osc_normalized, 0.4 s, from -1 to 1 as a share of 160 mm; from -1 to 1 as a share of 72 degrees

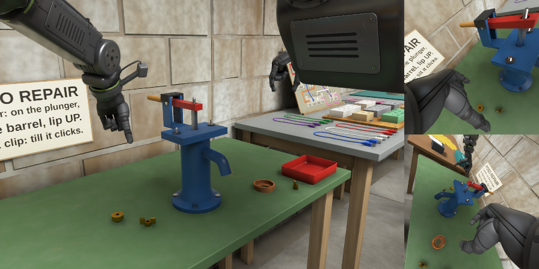R 390 -177 306, 4 -1 -100, 60 80 2, 26, tips 13 13 104, 13 65 105, 6 37 62, -8 34 55, -18 33 50. L 471 236 220, -22 -16 -96, -95 27 17, 60, tips 12 11 103, 13 -88 104, 5 -36 62, -8 -34 55, -18 -32 50. Base. Camera -193 462 414, 81 -52 -27, -55 -84 -2

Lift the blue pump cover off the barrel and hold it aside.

[0.166, 0.510, 0.068, -0.018, -0.064, 0.207, 0.37, 0.000, 0.000, 0.000, 0.000, 0.000, 0.000, 0.000, 0.000, 0.000, 0.000, 0.000, 0.000, 0.000, 0.000, 0.000, 0.059, -0.034, 0.034, -0.076, 0.147, 0.157, -0.50, 0.000, 0.000, 0.000, 0.000, 0.000, 0.000, 0.000, 0.000, 0.000, 0.000, 0.000, 0.000, 0.000, 0.000, 0.000, 0.000, 0.000, 0.000]
